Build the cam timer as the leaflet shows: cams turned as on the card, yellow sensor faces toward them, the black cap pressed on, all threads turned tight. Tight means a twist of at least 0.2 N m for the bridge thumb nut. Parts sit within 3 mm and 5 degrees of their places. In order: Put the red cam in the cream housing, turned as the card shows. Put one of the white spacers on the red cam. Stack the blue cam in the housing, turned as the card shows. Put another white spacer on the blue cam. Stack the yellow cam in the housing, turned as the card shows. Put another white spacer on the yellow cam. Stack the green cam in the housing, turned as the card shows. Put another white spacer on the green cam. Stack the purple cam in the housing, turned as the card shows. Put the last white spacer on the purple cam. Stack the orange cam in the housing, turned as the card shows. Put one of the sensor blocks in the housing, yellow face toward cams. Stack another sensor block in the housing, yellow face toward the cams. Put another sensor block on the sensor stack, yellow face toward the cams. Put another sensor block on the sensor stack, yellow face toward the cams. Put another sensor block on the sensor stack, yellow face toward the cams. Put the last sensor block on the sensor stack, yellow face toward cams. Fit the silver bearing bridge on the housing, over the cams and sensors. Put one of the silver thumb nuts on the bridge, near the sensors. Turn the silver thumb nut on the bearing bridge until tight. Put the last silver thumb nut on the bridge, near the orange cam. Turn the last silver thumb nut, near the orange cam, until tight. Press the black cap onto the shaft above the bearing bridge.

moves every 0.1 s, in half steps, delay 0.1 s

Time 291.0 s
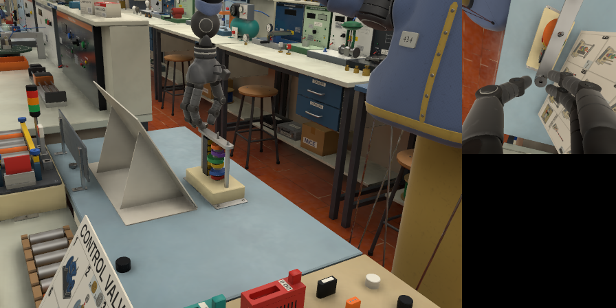C522 R483594553500600500439500421027t500475676i515525678m485525678e490479656

R501496498500406500500e502492501
R503496499500406500500
R502496501500406500500e503492503
R500498500500406500500
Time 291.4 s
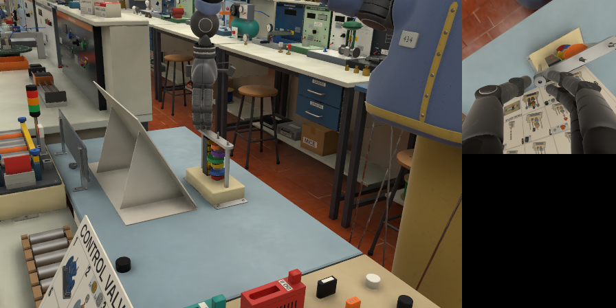C522 R483593553500600500505500400028t500474676i515525678m485525678e490477656

R501496498500406500500e502490494
R501496496500406500500
R503496497500406500500e502492501
R503498499500406500500
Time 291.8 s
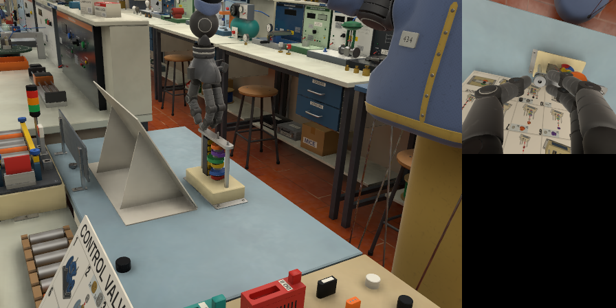C522 R482593553500600500569500428028t500474676i515525678m485525678e491474655

R501498498500406500500e502490494
R501498498500408500500
R503496497500408500500
R503496497500408500500
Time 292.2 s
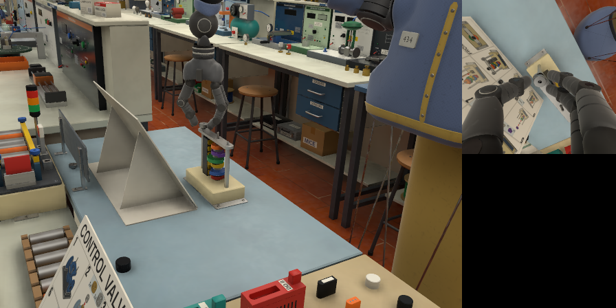C522 R482594553500600500598500482028t500474676i515525678m485525678e492471654

R503496497500408500500
R503498499500408500500
R504498500500406500500
R505496498500406500500e503492499
